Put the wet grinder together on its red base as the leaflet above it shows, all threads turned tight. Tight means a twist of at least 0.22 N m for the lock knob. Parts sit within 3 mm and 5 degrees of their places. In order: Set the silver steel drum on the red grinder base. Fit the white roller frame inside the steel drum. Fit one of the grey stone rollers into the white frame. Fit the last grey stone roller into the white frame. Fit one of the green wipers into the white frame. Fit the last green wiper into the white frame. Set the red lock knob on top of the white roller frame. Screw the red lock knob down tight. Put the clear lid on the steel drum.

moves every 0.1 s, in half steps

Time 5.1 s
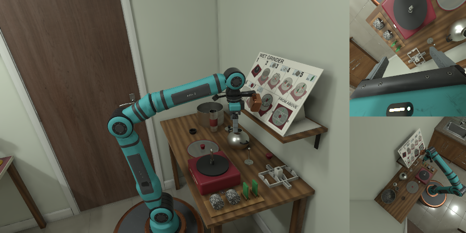C527 R553644486500600500513500599110

R497498500500500500460
R494502515500494500460
R487508541500484500460
R478516576502468499462
R469522609500454497500
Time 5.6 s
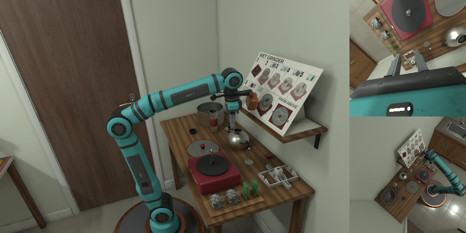C527 R551645493500600500502500600036

R463526628500446497500
R460530641500442497500
R460532646502440499500
R458532647502438499500
R461532648502438499500
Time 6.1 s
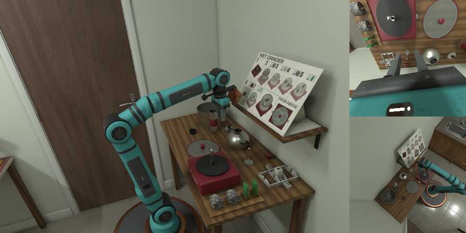C527 R544652523502600499459501591036

R464534648502440499500
R467536648503442500500
R469538649503444500500
R472540649501444502500
R475540649501444502500
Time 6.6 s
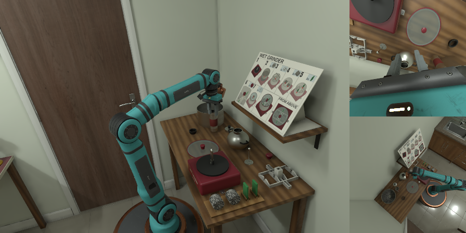C527 R538660555502600500425502566036

R475542649501446502500
R477542648501446502500
R477542648500448500500
R479542649500446500500
R479542649501448502500
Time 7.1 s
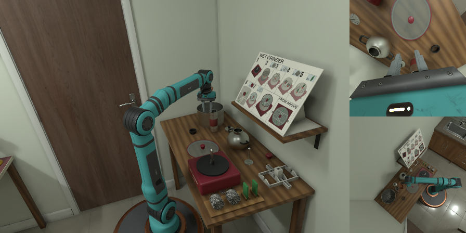C527 R533670586502600499405502532036

R479542649501446502500
R479542649501448502500
R478542647501446502500
R478544647501448502500
R480544646501446502500
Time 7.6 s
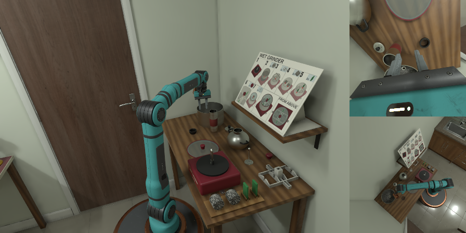C527 R529679618501600500400501493036

R480546646501448502500
R480548646501448502500
R481554634500452500500
R483560620500456500500
R485558591503466500500
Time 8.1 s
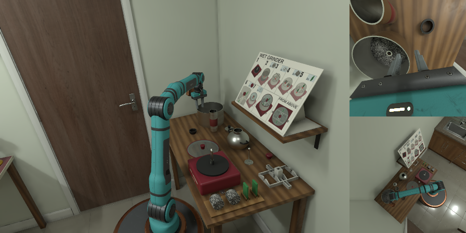C527 R526691647500600499409500458036

R490548561503478500500
R494530531503488500500
R497514512
hold
R499498498500500500500
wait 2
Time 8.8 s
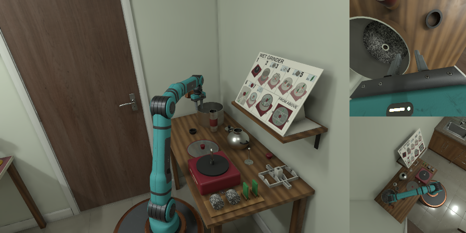C527 R525697653500600500413500451036

hold
hold
hold
R496496498
R495494497
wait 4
R496518498
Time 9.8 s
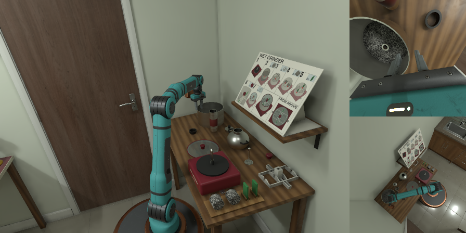C527 R524696653500600500413500451036

R493542498
R493570498
R496584498
R498586497
R498580497
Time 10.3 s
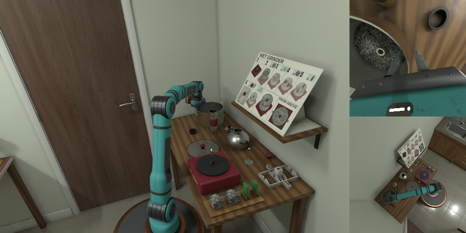C527 R524710653500600500413500451036

R498562497
R498544497
R499524498
hold
hold
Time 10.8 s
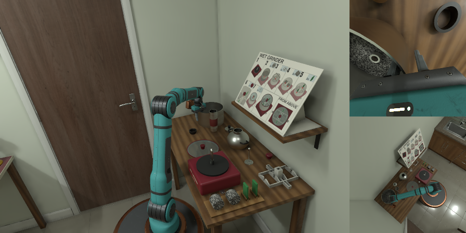C527 R524720652500600500413500451036

R497496500
R497496500500500500464
hold
hold
hold
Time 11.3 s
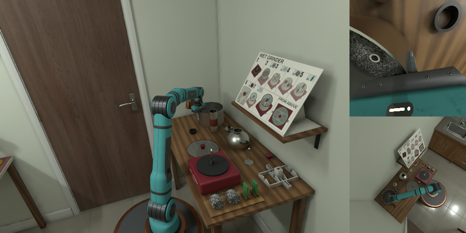C527 R524720653500600500413500451004

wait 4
R499472498
R498444497500498500500
R494404492502490496500
R493374491506482485500
R488352484510476477500
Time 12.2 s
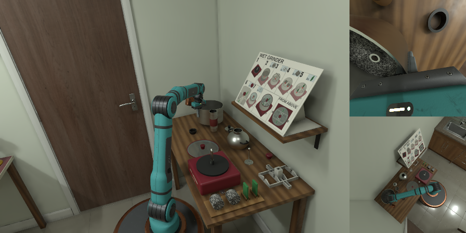C527 R523710652496600497415495447004

R484336480509476475500
R485344471507478479500
R486352463507482479500
R484368444508496481500
R483382424508510481500
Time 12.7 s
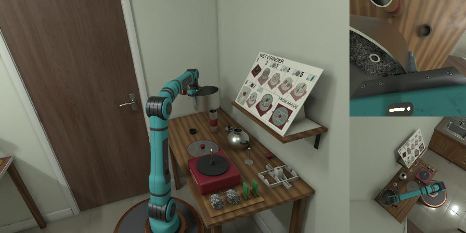C527 R519680645506600497424503435004

R483406404510528484500
R484430396510536487500
R486452391513542490500
R487466396511544491500
R488474397511544491500
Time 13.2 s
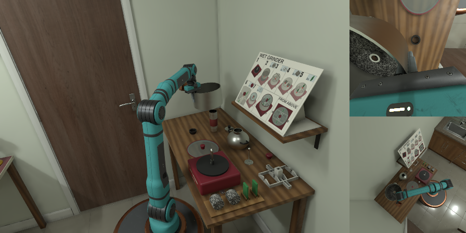C527 R516668623507600498410505457004

R489478399510544490500
R489480399510544490500
R489482399510544490500
R492484399507544489500
R492484399507544489500
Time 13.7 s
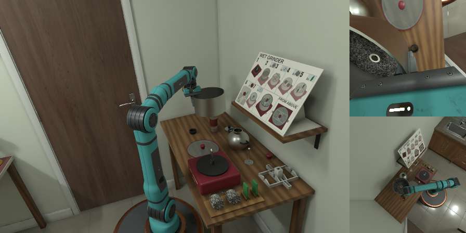C527 R513666602504600499400504491004

R494484398504544489500
R492484397504546489500
R494484395503546490500
R496484394503544490500
R497484390501544492500
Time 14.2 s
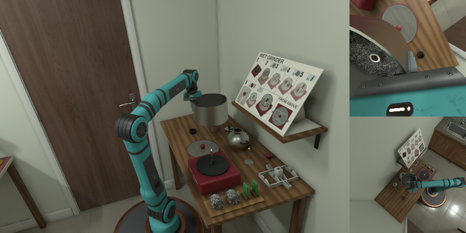C527 R512665580502600501404501526004

R499486389498544491500
R501486385498544491500
R503486384497544492500
R504484379495544491500
R505484377494546492500
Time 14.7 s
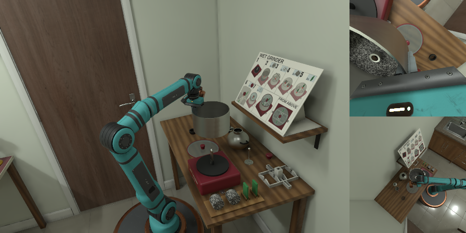C527 R511664556499600503418498558004

R506484375492544493500
R506486375493544495500
R507486380492542496500
R508488387491540495500
R507488408489532496500
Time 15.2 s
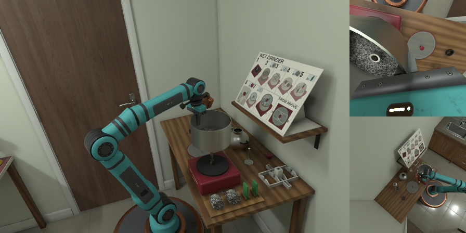C527 R512663531498600505442495581004

R505488432488524494500
R503488462
hold
R501490494
hold
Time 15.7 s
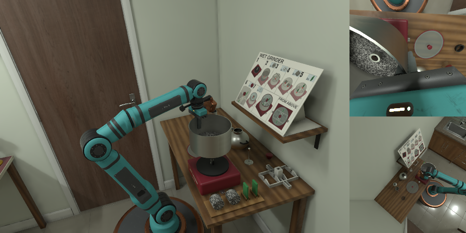C527 R513663523498600504451495587004

R500490497487500493500
R500490497484500492500
hold
hold
R500490497489500493500
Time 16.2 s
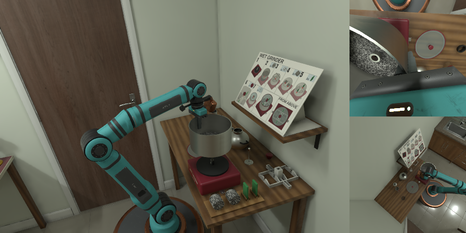C527 R513663523499600502451498587004

hold
R499488496487500493500
hold
hold
R500508497487500493500
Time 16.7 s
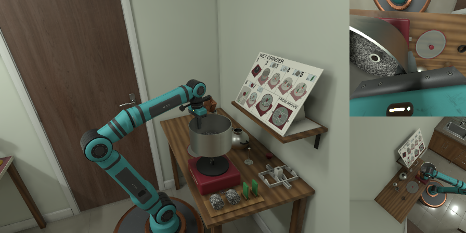C527 R513663523499600501451499587004

R500528497
R500544497487500493500
R500550497
R499550496
R499556496
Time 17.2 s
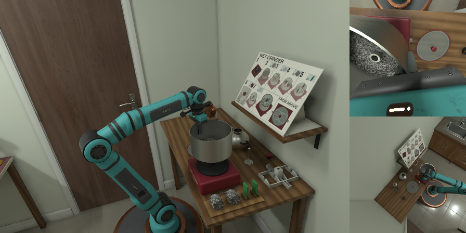C527 R513674523500600500450500587004

R499564496
R498572497
R498572497
R498564497
R499548496
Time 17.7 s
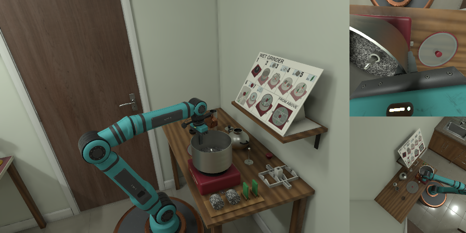C527 R514691522501600499451501587004

R499532498
R499512498
hold
hold
hold
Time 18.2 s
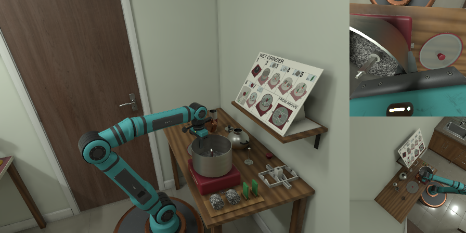C527 R513696523501600499451501587004

R499498496500502500526
hold
hold
hold
R500488500496500498500
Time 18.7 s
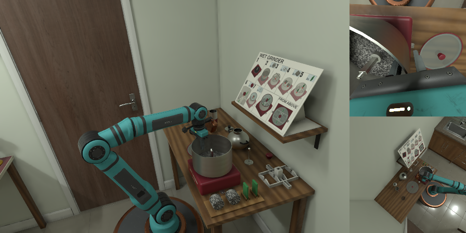C527 R513696522500600500451500587030

R498464501
R498430501
R498398501
R511380504499494498500
R530380509495484494500
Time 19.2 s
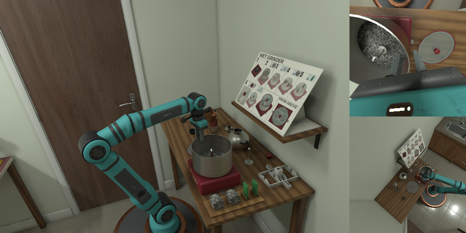C527 R514678522501600499450501586030

R565408518490466490500
R601456528485450484500
R626504531481438482526
R638540526477436480500
R634562515475442481500
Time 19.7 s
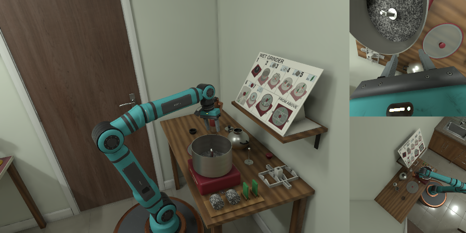C527 R537674527515598490423518561056

R628576501478450482500
R623582485481462482500
R621582473486474483500
R622572458489484483500
R621564443495490484500
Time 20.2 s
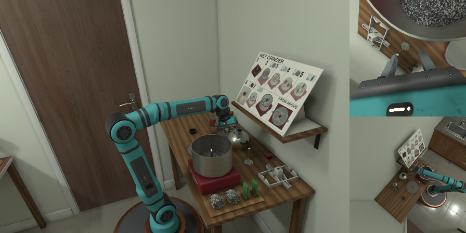C527 R564690523529594483414533538056

R614548425501496482500
R606534409511500481500
R594528396519510482500
R582530384529522482500
R569536390539536485500
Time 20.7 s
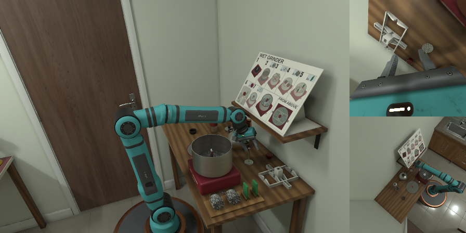C527 R585698503539592492421538548056

R557544401544548485500
R550548418548558490500
R544552433549564494500
R542554444550564496500
R546556451547562499500
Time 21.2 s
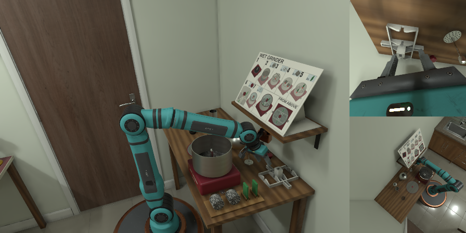C527 R596709488544589507452517586056

R543552461543554499500
R537542473531540501500
R524528486520526500500
R512512493
hold
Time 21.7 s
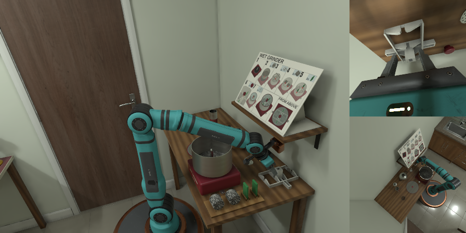C527 R602716483546588513474500597056

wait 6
R498498501
R498498504
hold
hold
hold
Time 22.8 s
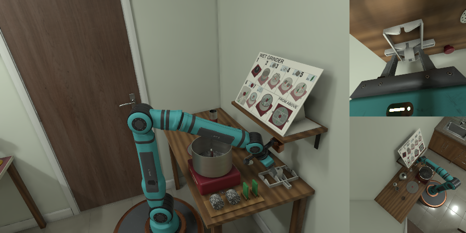C527 R602716483547588512474500597056

hold
R515510506
R533522512
R552534518
R556536517500498500500
R548528513
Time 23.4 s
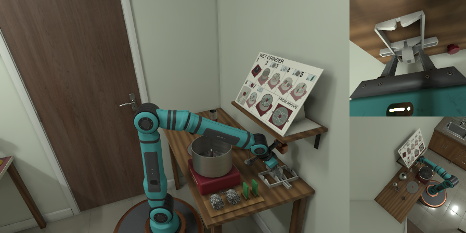C527 R609721486546588512474500597056

R536520510
R521510507500500500500
hold
hold
hold
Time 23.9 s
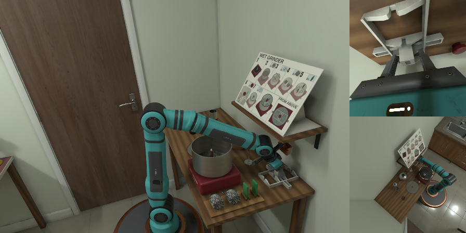C527 R614724487546588513474500596056

R497498500500500500460
R497498500500500500460
R497498500500500500460
R500496500500500500490
R500496500500500500490
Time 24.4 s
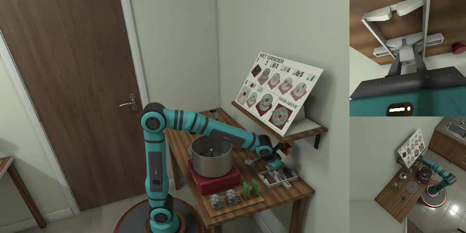C527 R614724487546588513474500596032

R500498500500500500490
hold
hold
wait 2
R490474497503508500500
R481454495507518499500
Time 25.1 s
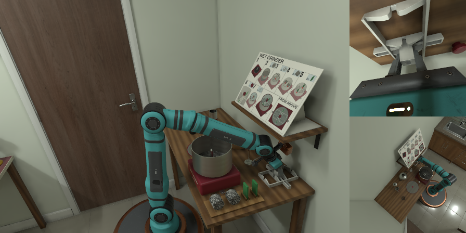C527 R614723487546588512476499597032

R463440491516540500500
R446444486524558501500
R438454485531570504500
R435458482532572505500
R438458483532574505500
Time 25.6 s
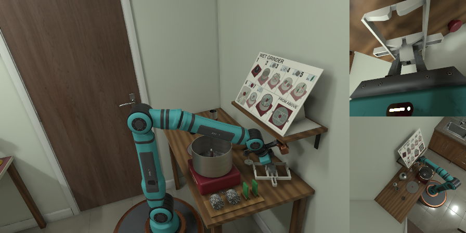C527 R603712484549587508519480596032

R441454483532574505500
R441450483532574505500
R441446483532574505500
R438440480531576506500
R437430475528576506500
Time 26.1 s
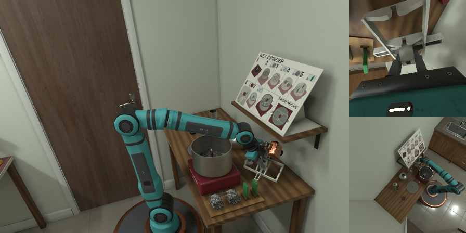C527 R590701480548588502567462564032

R435410469522574505500
R436392467517568505500
R437374468508560507500
R439366471501548507500
R438364483489532511500
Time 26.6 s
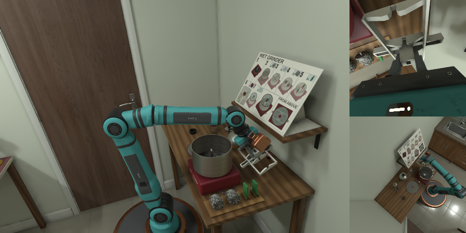C527 R577678474542590488589461524032

R432368498480516516500
R414388520475502523500
R396414539470496526500
R379450557473496527500
R372478567474498525500
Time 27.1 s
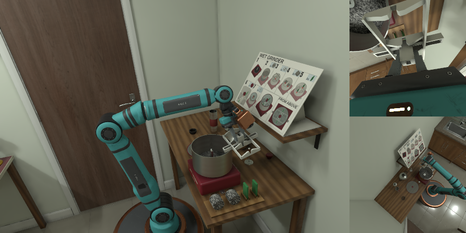C527 R557659480528591470594481527032

R372502573479502522500
R373514575480504520500
R382520570482506516500
R394520563484504515500
R417516547489504511500
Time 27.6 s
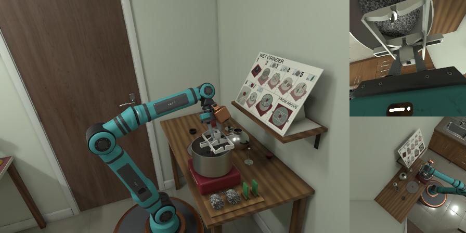C527 R532662494516588456597496525032

R443512535493502511500
R469506519
hold
hold
hold
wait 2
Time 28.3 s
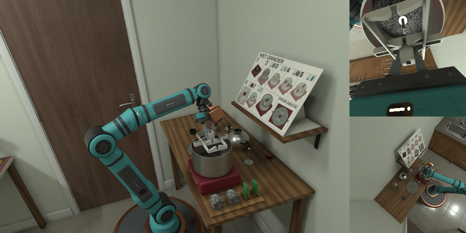C527 R527663497512588454597500525032

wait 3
R497522502
R497544502
R498568501
R498572501
R497566500
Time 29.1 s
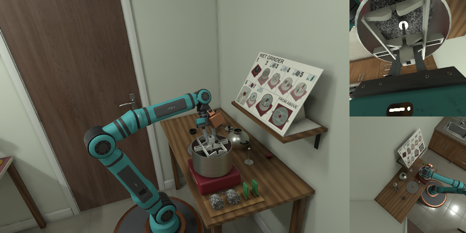C527 R527673498512588454597500525032

R498550501
R497530500
hold
hold
hold
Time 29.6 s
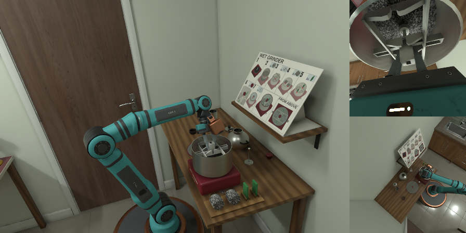C527 R527680498512588454597500525032

R498518501
R498538501
R498556501
R497556500
R497546500
